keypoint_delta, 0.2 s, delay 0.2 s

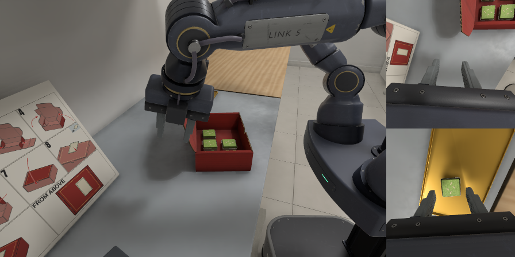R -4 400 1021, -17 99 1, 2 0 100, 57. L -45 264 412, -18 94 30, 98 21 -5, 42. Base. Camera 468, -1 53 85, 100 2 0

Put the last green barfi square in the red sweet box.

R501537500499499500500499500 L500500500 B500500500
